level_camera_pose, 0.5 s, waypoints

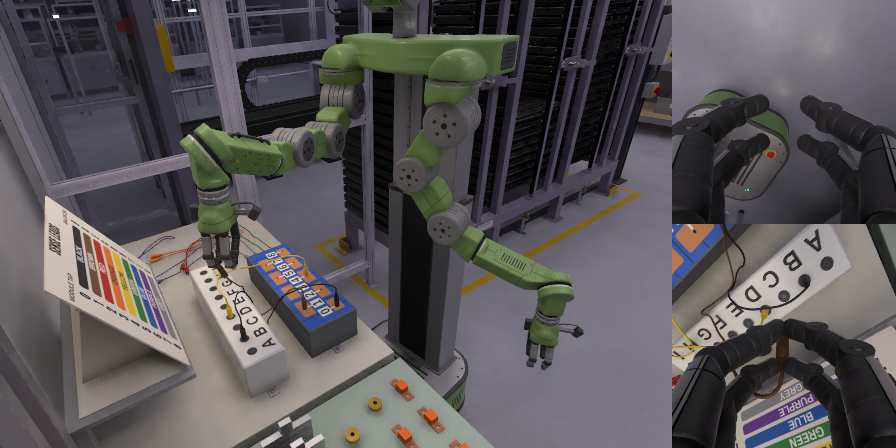R -269 476 709, -6 100 0, -5 0 -100, 0, tips 18 -5 146, 18 6 146, -18 6 147, -18 -10 147. L 518 918 797, 1 100 0, -36 0 -93, 24, tips 18 20 146, 18 -20 147, -18 -20 147, -18 20 147. Base. Camera 1586, -3 49 87, 100 6 0
R433619427494600500495500400000t500500500i500500500m500500500r500500500 L630729449501600500464500407024t500500500i500500500m500500500r500500500 B500500500

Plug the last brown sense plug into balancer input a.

R440621418468593483547500412000t500510495i500486493m500485493r500516493 L630729449501600499464500407023
